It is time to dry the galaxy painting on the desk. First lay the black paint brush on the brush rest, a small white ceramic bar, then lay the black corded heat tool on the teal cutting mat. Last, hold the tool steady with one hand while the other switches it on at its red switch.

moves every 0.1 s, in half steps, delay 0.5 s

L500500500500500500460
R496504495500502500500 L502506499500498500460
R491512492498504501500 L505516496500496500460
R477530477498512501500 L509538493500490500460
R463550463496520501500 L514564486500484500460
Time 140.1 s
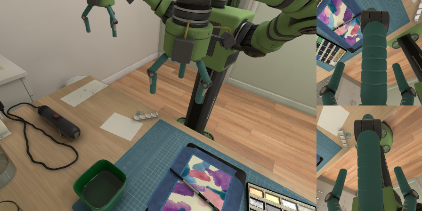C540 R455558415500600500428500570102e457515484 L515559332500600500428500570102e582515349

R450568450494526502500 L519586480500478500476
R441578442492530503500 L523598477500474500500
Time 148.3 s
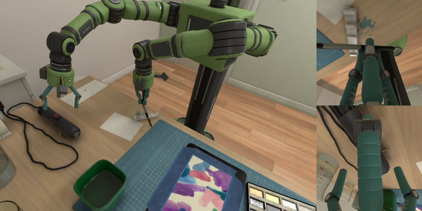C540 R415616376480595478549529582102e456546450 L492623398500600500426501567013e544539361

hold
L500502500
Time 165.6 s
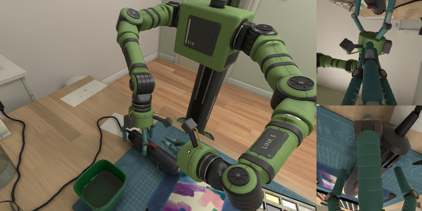C540 R493632347500596472469526591102e476552426 L514604329447542574442545432002e590562337

R500500500500500500460 L485518517
R500500500500500500460 L480526523e493504501
R500500500500500500460 L478534527
R500500500500500500490 L478536527
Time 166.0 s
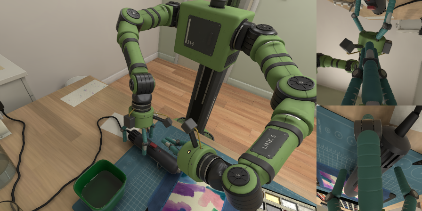C540 R493632347500596472469526591102e476552426 L514604329447542574442545432002e590562337

R500500500500500500490 L481536528
R500500500500500500490 L481532525
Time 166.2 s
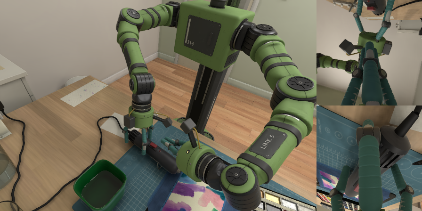C540 R493632347500596472469526591078e476552426 L513605330447542574442545432002e590562337

L485524520
L490516513
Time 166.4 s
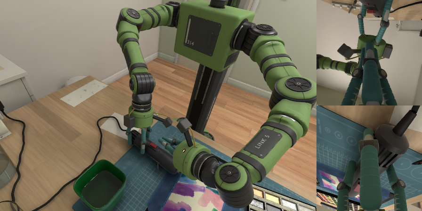C540 R493632347500596472469526591063e476552426 L511607333447542574442545432002e590563337

L495508507
hold
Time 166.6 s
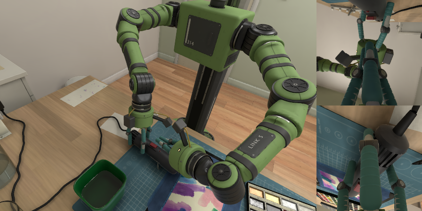C540 R493632347500596472469527591063e476552426 L510610334447542574442545432002e589563337

hold
hold
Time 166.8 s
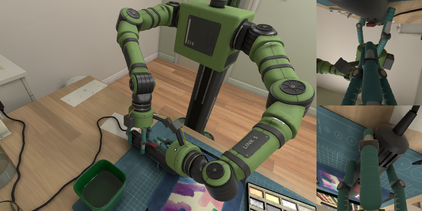C540 R493632347500596472469527591063e476552426 L508613337447542574442545432002e588565338

L500504500
L500508500
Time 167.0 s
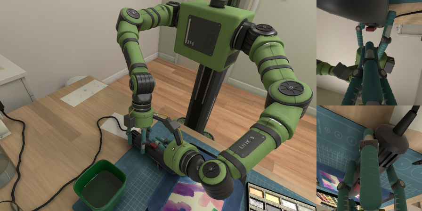C540 R493632347500596472469527591063e476552426 L507615338447542574442545432002e588566338

L500514500
L502518499500498500500
L502522499
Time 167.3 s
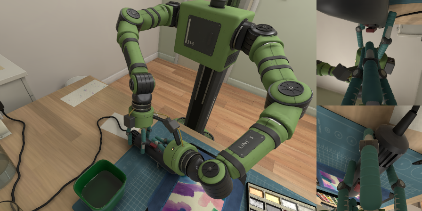C540 R493632347500596472469527591063e476552426 L507615339447542574442545432002e588566338

L500522497
L499518498
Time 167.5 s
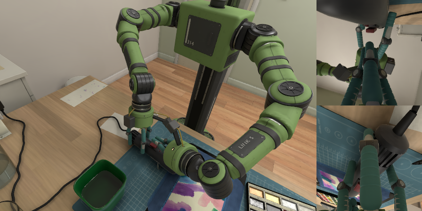C540 R493632347500596472469527591063e476552426 L507615339447542574442545432002e588566338

L500518500
L500512500
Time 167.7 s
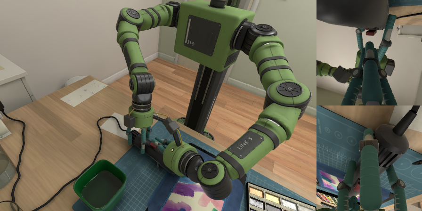C540 R493632347500596472469527591063e476552426 L507616339447542574442545432002e588567338

L502502499
L503480495
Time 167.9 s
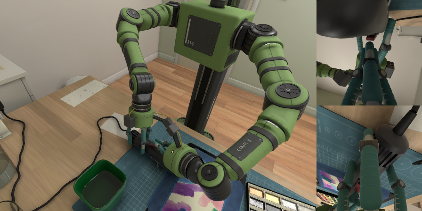C540 R493632347500596472469527591063e476552426 L507618338447542573442545432002e588568338

L509460488
L517442476
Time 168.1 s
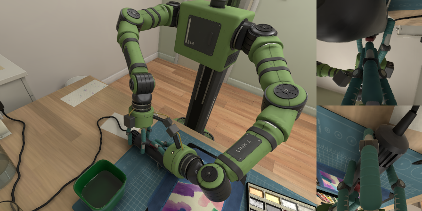C540 R493632347500596472469527591063e476552426 L507618338446541573442545432002e587568338

L524440469
L522452470
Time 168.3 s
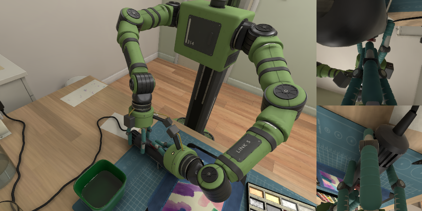C540 R493632347500596472469527591063e476552426 L507619338446542573442545432002e587569339

L515468478
L507484489
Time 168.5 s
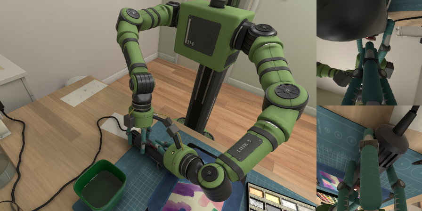C540 R493632347500596472469527591063e476552426 L507617338446542573443545432002e587568338

hold
hold
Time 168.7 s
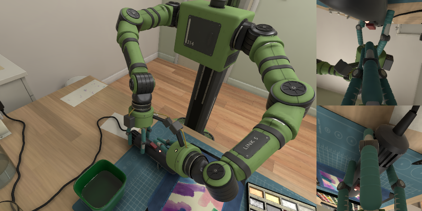C540 R493632347500596472469527591063e476552426 L509614336446542573443545432002e589566338

hold
R500500500500500500540 L502494499500500500540
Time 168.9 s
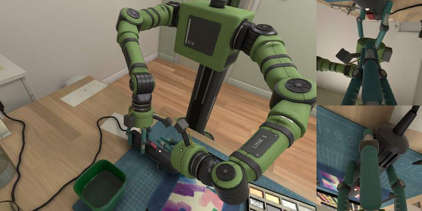C540 R493632347500596472469527591063e476552426 L511608333446543573443545432002e590563337

L503486498
L505470491
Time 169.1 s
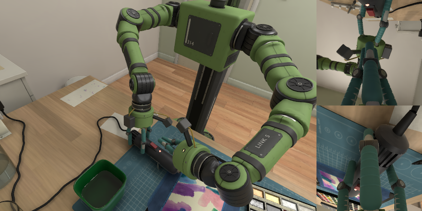C540 R493632347500596472469527591063e476552426 L512607332446542573443545432002e590563337

L507456487
R500496500 L508444484
R500488503 L509438483e503464498
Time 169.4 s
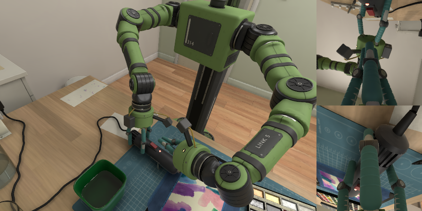C540 R493632347500596472469527591063e476552426 L512607332446542573443545432002e590563337

R501472507 L509438483
R500456513 L509436483
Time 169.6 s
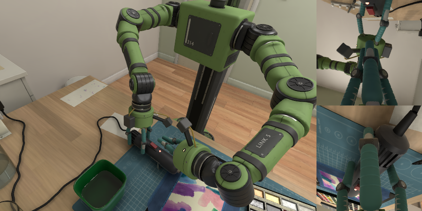C540 R493632347500596472469527591075e476552426 L512606332446542573443545432014e591562337

R500438516 L508440484
R500426516 L508442484
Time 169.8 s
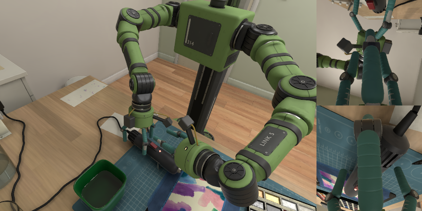C540 R493632347500596472469527591102e476552426 L512602331447542573443545432042e591561337

R500416510 L506456488
R501414504 L504470492
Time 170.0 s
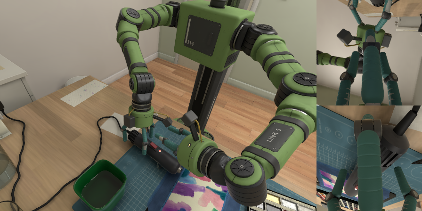C540 R493631347500596472469527591102e476552426 L513597329446542573443545432042e591558337

R501430502
R500450500
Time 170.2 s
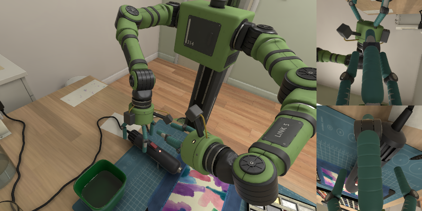C540 R493629347500596472469527591102e475549427 L514593328446542573443545432042e591555336

R500476500
hold
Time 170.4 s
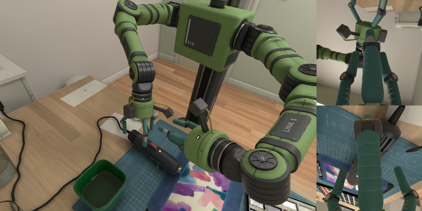C540 R493621349500596472469527591102e473545429 L515586326446542573443545432042e591553336

hold
R500500500 L500500500
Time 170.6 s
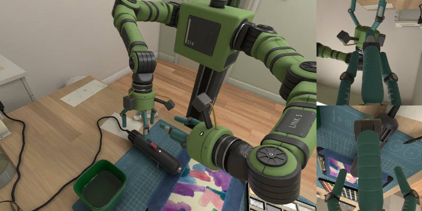C540 R493613350500596472469527591102e473541430 L515583325446543573443545432042e591552337

hold
L500500500500500500540
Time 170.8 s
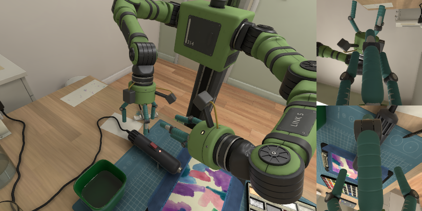C540 R494608350500596472469527591102e473538431 L515582325447542573443545432042e591551337

L502498499500500500540
L503494495500500500540
